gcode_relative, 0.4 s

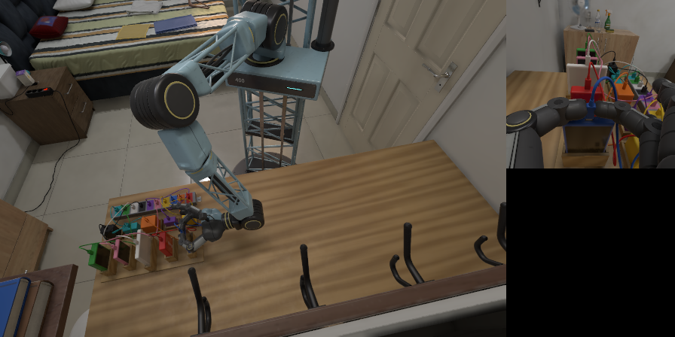R 690 -134 179, 41 -88 -25, -90 -43 3, 5, tips 0 -16 156, 30 95 176, 0 13 158, -30 95 176. Camera 904 253 1016, -54 -21 -81, -31 95 -4

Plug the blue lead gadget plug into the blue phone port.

G91 G1 X0.3 Y0.1 Z-6.9 A0.0 B0.0 C0.0 S0.0
